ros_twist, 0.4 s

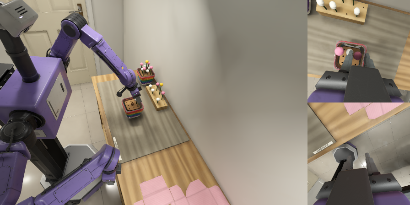R 409 -344 191, 0 0 -100, 2 -100 0, 40. L 531 141 188, 33 12 -94, 34 -94 0, 36. Base. Camera 485 -606 989, 13 66 -74, 99 -7 12

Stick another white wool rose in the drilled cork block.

right_twist: {linear: {x: 0.000, y: 0.000, z: 0.000}, angular: {x: 0.00, y: 0.00, z: 0.00}}
right_gripper: {position: 0.040}
left_twist: {linear: {x: 0.037, y: 0.095, z: 0.109}, angular: {x: 0.00, y: 0.00, z: 0.00}}
left_gripper: {position: 0.036}
cmd_vel: {linear: {x: 0.000, y: 0.000}, angular: {z: 0.000}}
